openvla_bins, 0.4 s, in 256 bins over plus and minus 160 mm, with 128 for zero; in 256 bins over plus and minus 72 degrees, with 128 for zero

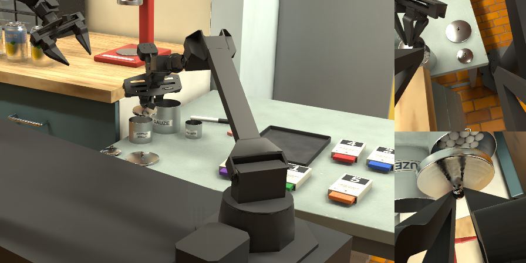R -141 -77 1778, -28 42 86, -93 12 -36, 8. L -310 -193 1696, 58 80 -12, -74 46 -49, 66. Camera 643, 3 -94 -34

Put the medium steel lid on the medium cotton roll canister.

128 129 129 127 128 128 0 128 128 128 128 128 128 255
